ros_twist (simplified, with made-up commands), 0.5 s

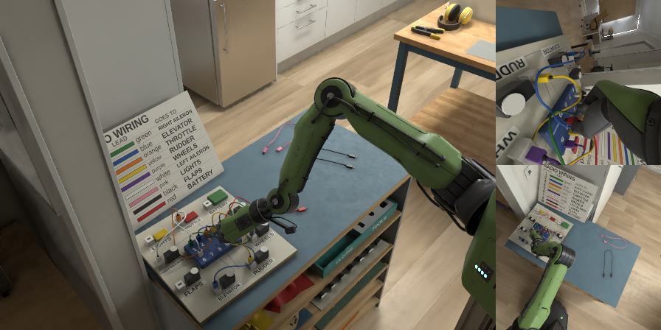R 508 -506 952, 22 -65 -72, 95 31 1, 1, tips 15 35 124, 16 58 125, 6 44 63, -10 42 56. Base. Camera 733 317 1941, -26 -71 -66, -92 38 -4

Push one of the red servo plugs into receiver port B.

twist: {linear: {x: 0.003, y: -0.003, z: -0.008}, angular: {x: 0.00, y: 0.03, z: 0.00}}
gripper: {position: 0.000}
thumb: {thumb_x: 0.000, thumb_y: 0.000, thumb_z: 0.000}
index: {index_x: 0.000, index_y: 0.000, index_z: 0.000}
middle: {middle_x: 0.000, middle_y: 0.000, middle_z: 0.000}
ring: {ring_x: 0.000, ring_y: 0.000, ring_z: 0.000}
cmd_vel: {linear: {x: 0.000, y: 0.000}, angular: {z: 0.000}}
